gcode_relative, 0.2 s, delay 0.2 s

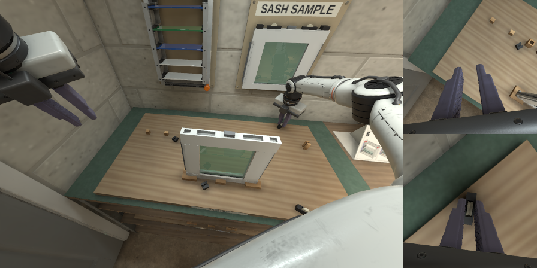R 530 -656 48, 7 -28 -96, -97 -24 0, 15. L 480 131 362, 43 0 -90, 22 -97 11, 23. Base. Head -21 46. Camera 145 -29 567, 65 -25 -72, -36 -93 0

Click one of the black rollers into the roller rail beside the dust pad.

T1 G91 G1 X-1.4 Y7.5 Z15.9 A0.0 B0.0 C2.0 S0.0
